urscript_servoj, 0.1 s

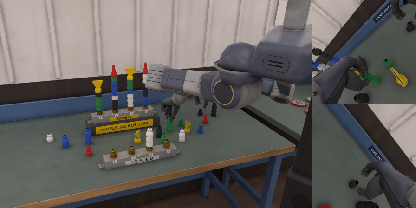R joints 68 50 -82 79 24 -54 29, 568 -413 918, 5 -12 -99, 96 -25 8, 38, tips 15 20 124, 24 73 125, 7 74 125, -10 40 66, -21 39 60. L joints -9 79 -113 60 44 -49 75, 569 -131 931, 12 6 -99, -92 38 -9, 12, tips 15 -34 124, 23 -61 125, 7 -62 125, -10 -40 61, -21 -40 55. Torso joints 684. Base. Camera -221 866 1555, 61 -68 -40, -74 -67 2
servoj([1.1929, 0.8646, -1.4226, 1.3820, 0.4218, -0.9368, 0.5079]) # right
rq_move(154) # right
set_thumb([0.015, 0.020, 0.124]) # right
set_index([0.024, 0.073, 0.125]) # right
set_middle([0.007, 0.074, 0.125]) # right
set_ring([-0.010, 0.040, 0.066]) # right
set_little([-0.021, 0.039, 0.060]) # right
servoj([-0.1652, 1.3851, -1.9710, 1.0515, 0.7678, -0.8533, 1.3038]) # left
rq_move(222) # left
set_thumb([0.015, -0.034, 0.124]) # left
set_index([0.023, -0.061, 0.125]) # left
set_middle([0.007, -0.062, 0.125]) # left
set_ring([-0.010, -0.040, 0.061]) # left
set_little([-0.021, -0.040, 0.055]) # left
set_torso([0.684])
set_base([0.000, 0.000, 0.0000])

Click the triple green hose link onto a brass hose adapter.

servoj([1.1932, 0.8590, -1.4256, 1.3759, 0.4163, -0.9285, 0.5086]) # right
set_thumb([0.014, 0.020, 0.124]) # right
set_middle([0.007, 0.073, 0.125]) # right
servoj([-0.1444, 1.4307, -1.9446, 1.1008, 0.8001, -0.8919, 1.2781]) # left
rq_move(255) # left
set_thumb([0.017, -0.053, 0.117]) # left
set_index([0.022, -0.052, 0.122]) # left
set_middle([0.006, -0.051, 0.120]) # left
set_ring([-0.010, -0.040, 0.059]) # left
set_little([-0.021, -0.040, 0.054]) # left
set_torso([0.688])
set_base([0.000, 0.000, -0.0002])
